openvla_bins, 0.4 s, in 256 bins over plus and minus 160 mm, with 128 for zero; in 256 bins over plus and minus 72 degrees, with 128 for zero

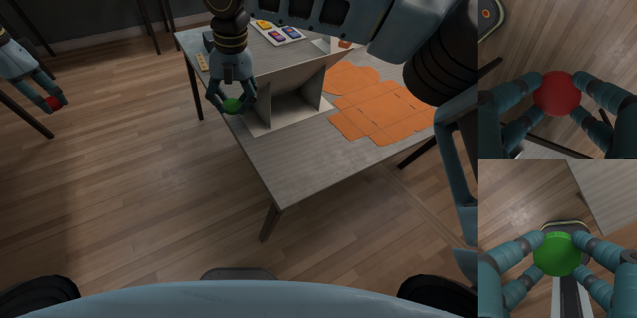R -15 -130 471, -1 54 84, 100 8 -4, 23, tips 19 -19 130, 19 20 130, -19 22 130, -19 -21 130. L -447 -138 475, -1 55 84, -82 -49 31, 26, tips 19 21 130, 19 -21 130, -19 -21 130, -19 20 130. Base. Head 0 57. Camera 659, 0 -54 -84

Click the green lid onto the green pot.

128 128 128 128 128 128 17 128 128 128 128 128 128 128 128 127 128 129 128 128 128 128 128 128 128 24 128 128 128 128 128 128 128 128 128 128 128 128 128 140 127 128 128
